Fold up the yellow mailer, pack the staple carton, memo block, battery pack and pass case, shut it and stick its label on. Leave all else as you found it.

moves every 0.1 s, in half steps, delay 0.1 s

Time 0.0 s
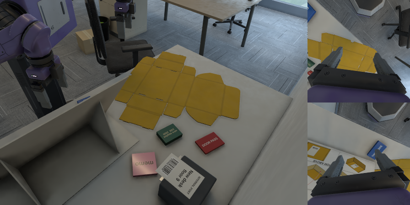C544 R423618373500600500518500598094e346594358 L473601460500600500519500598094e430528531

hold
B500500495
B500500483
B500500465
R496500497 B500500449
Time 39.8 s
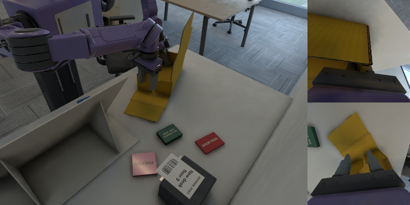C544 R499629405501600500430501572049e431564357 L527646475544589486533499594013e477522509

R496526463501582501500e486490491 L538500603
R497526462500582500500e488490492 L530502586
R499526460500582500500e489492494 L520504555
R499528463500580500500e490490495 L512506527
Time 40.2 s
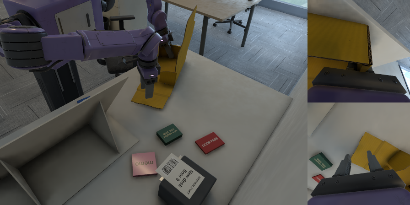C544 R498633398500600500473500596049e428563355 L533646492544588486533499594013e479522524

R501528466500580500500e493492498 L507508510
R501538469500576500500e496496498
R501562475501560501500e503514497
R501580480500540500500e510530496
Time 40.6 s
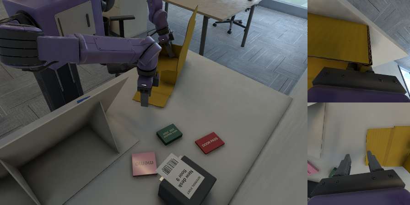C544 R498639392500600500520500598049e427561354 L533646493543589486533499595013e479523524

R500570489
R503544497
R505520509
R506504516500500500500
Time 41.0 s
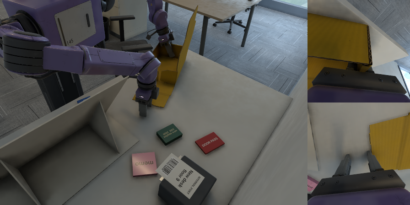C544 R498650390500600500533500595049e428565354 L533646494543589486533499595013e479522524

R506498516
R505490512
R504476510
R505462514
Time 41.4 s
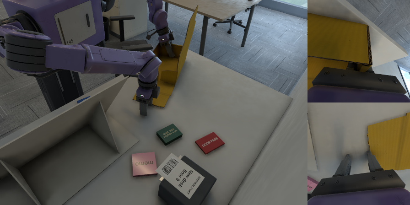C544 R499649391500600500533500594048e430565355 L533646494543589486532499595013e479522524

R508452520
R510448529e501478510
R513446537e506478516
R515450546e510480520
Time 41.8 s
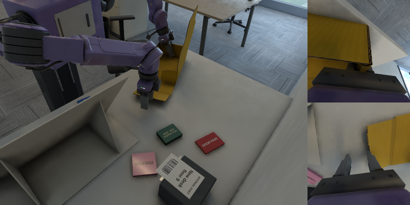C544 R499641394500600499533501595048e429561356 L533646494543589487532499595013e479522524

R518458549
R519472553 L506504500
R521500562
R523526566504500499500
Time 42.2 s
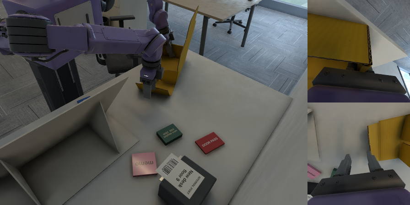C544 R502634401500600500532500595048e431558360 L533646494543590487532499595013e479522523

R520546557516500494500e522534507
R515540543529500490500e501546477
R513502535537500487500e483540461
R511472539536500489500
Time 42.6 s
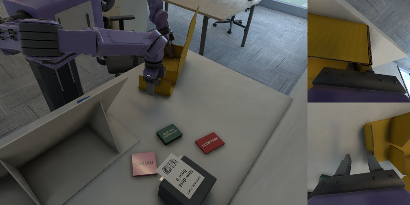C544 R505639410504599510533489594049e435561362 L533646494542590487532499595013e478522521

R518448549530500489500
R522446559526500490500
R527458568524500491500
R528472575523500492500e519514515
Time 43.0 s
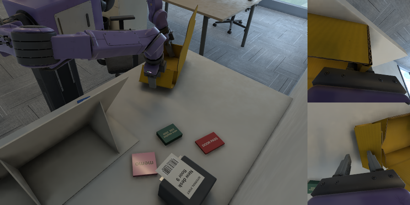C544 R508631419510595528531470590049e433564359 L533646494544589487532499595013e479523524

R528494575521500494500e525524518
R525510572517500495500e527528521
R524518568e530518530
R524516565502500496500e532508538
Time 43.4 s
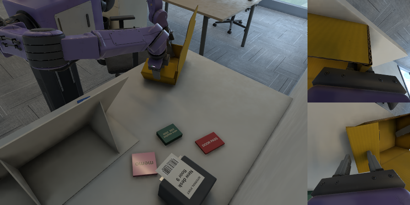C544 R512630431513591539530459586049e436566362 L533646494543589487532499595013e478522524

R520516557488504492500e532484549
R516518547472508488500e529462561
R510526532454510483500e524438576
R504534516443512476500e520432587
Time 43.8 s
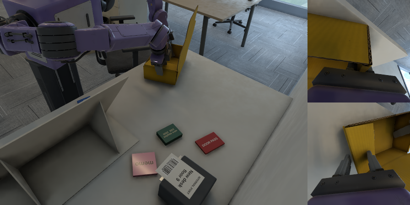C544 R515632441519593531530465589049e442565370 L533646494543589486532499595013e479522524

R501544501439510472500
R498548491442508469500
R494552479452504468500
R493548474464502473500
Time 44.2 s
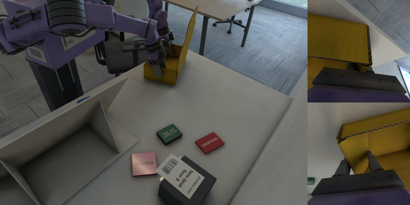C544 R515640442535594497532491594049e445554385 L533646494543589486532499595013e479522524

R494532479479502484500
R498516489490500493500
R499506493496500498500
hold
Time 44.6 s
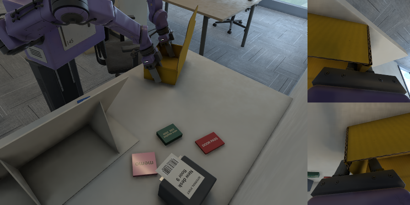C544 R514644439545588486532499595050e445549393 L533646494543589486533499595013e479522524

hold
R500506494499500501460
R500506494500500500460
R499504496500500500460
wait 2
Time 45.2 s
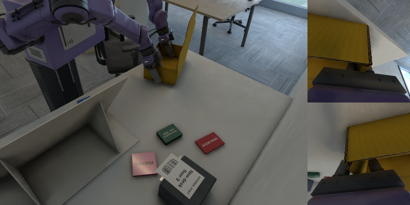C544 R514644439544588486533499595050e445549393 L533646494543589486533499595013e479522524

hold
R502504493497500500460
R502502496497500500491
R504502499499500499493
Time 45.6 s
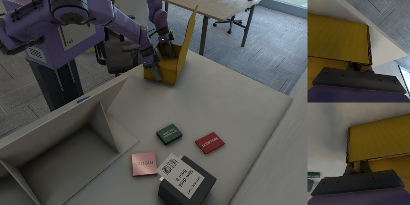C544 R514644439544589485533499595014e445549393 L533646494544589486533499594013e479523525

R504502499499500499493
R503502500500498500493
hold
R503502500500500500500
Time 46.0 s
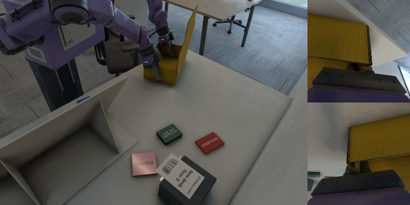C544 R514644438544589485532500595013e445549393 L533646494543589486533499594013e479523524

R503502500
hold
hold
R507508496497500500507e506510500
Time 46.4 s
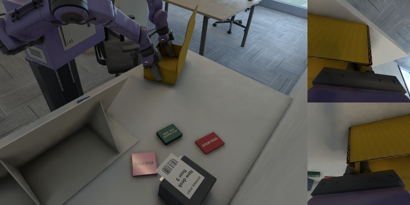C544 R514645438544589485532500595012e445549393 L533646494543589486533499594013e479523524

R509516492493500501500
R507524490491500502500
R506532489490500501500
R506536489490502501507
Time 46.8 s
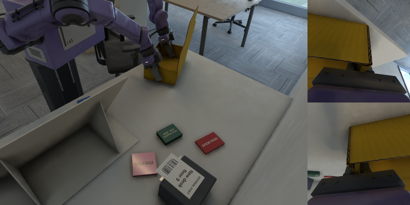C544 R514645438544589484532502595013e446550393 L533646494542590487532499595013e479522522

R505538487489502502500
R503536489490500501507
hold
R505530490494500500507
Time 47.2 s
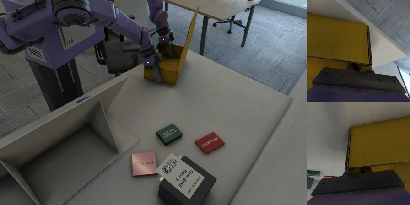C544 R514646438542589482532504595015e446551395 L533646494542590487532499595013e479522521

hold
hold
R505528490493502498500
Le512520576
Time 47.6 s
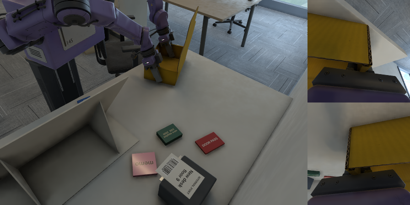C544 R514646438542589482531504595015e446551394 L533646494542590487532499595013e479522521

Le517528598
Le519538618
Le519548632
Le517562642
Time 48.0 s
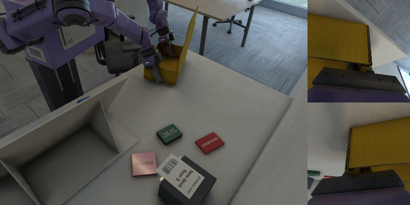C544 R514646438542589482531505595015e446551395 L533646494542590487532499595013e480523527

Le515576649
Le511578636
hold
hold
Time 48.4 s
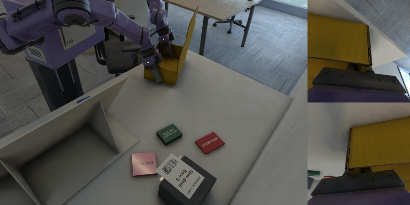C544 R514646438542589482531505595015e446551394 L533646494542590487532498595013e482531544

hold
hold
R509514481502502496490 L512498484
R513502467507502493500 L518496464499502490500
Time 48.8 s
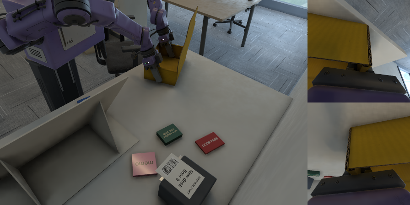C544 R514646438542589482531505595015e446551395 L533646494542590487532499595013e482534548

R521500434507500493500e484498444 L526494430
R524502402502498496493e482504433 L527496402
R526502375500498497493e477510418 L528498377500500494500
R527504355499498499493e470512414 L527500358
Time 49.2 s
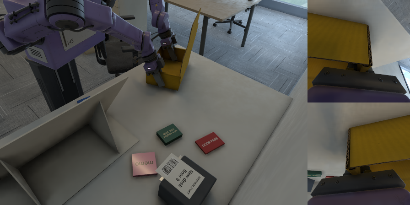C544 R518646426544588485532500595013e444551387 L537646482544589487532498595013e487535543

R529504346e464518411 L529502346499500496500
R531504341e462524415 L529504343
R527504353e464526425 L526504354
R525504371500500500500e469526439 L522504371
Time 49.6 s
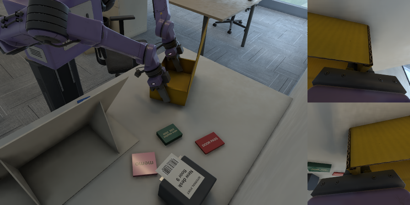C544 R522646401545588486531500595013e438553371 L541646457544589487531499595013e496537522

R520504400e478522458 L517504403500500494500
R516504431e486518473 L514504433
R509504462 L510504464
R506504483 L506504483
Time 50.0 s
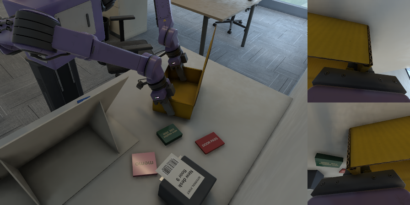C544 R525646385545588486530500595013e433557363 L543646441544589487530499595013e499541508

hold
hold
R506502495500502500527 L506500495500502494540
R507496493501502504500 L507494493501500499540
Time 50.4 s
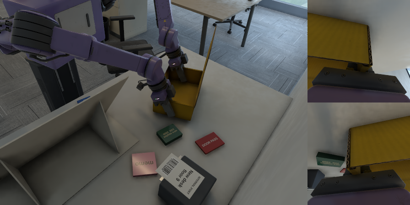C544 R525646384545588486530500595013e433558362 L543646440544589487531499595018e499542506

R502480493506502524500 L503480497510498520540e516518520
R493460498515502549500 L497460503518498546540e528534534
R486434505523500569500 L487436507524498568532e530540527
R475418515525498572500 L477420505523500572500e521534502
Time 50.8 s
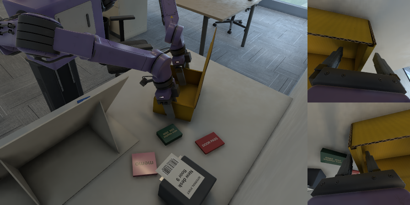C544 R525643382533594488532501595040e434559363 L544643439535593492530497595092e501544509

R448408521519488553500 L473410492515504554500
R416412523510478529500 L471412478507510529500
R377434526504468510500e419440441 L461430460502520511500
R347462529500462503500e396448425 L453450448503528503500
